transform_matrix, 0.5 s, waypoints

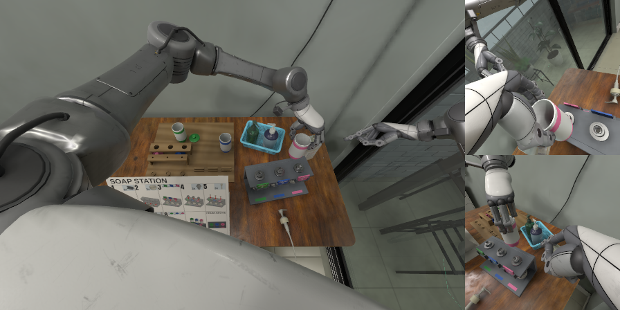R 619 -263 300, -47 33 -82, 68 73 -10, 0, tips 27 85 103, 30 114 134, 5 43 70, -11 40 63. L 589 -61 290, 0 0 -100, 13 99 0, 50, tips 13 -16 134, 26 -83 135, 6 -82 136, -11 -47 60. Base. Head 22 58. Camera 122 24 847, 49 20 -85, 37 -93 0
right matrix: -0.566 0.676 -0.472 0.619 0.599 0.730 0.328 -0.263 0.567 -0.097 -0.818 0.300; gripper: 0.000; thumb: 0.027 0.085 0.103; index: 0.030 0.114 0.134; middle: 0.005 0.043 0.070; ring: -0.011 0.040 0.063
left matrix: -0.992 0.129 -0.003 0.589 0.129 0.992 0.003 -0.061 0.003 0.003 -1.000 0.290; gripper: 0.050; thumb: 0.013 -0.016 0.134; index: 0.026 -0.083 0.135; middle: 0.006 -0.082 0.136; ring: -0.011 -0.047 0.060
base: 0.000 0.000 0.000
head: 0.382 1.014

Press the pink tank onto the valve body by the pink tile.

right matrix: -0.565 0.676 -0.472 0.619 0.599 0.730 0.328 -0.262 0.567 -0.097 -0.818 0.300; thumb: 0.027 0.086 0.102; index: 0.031 0.118 0.132; middle: 0.006 0.043 0.070; ring: -0.011 0.040 0.064
left matrix: -0.971 0.240 -0.004 0.577 0.240 0.971 -0.001 -0.103 0.004 -0.002 -1.000 0.260; gripper: 0.034; thumb: 0.014 -0.046 0.128; index: 0.024 -0.068 0.132; middle: 0.006 -0.067 0.132; ring: -0.011 -0.046 0.061
base: 0.000 0.000 -0.001
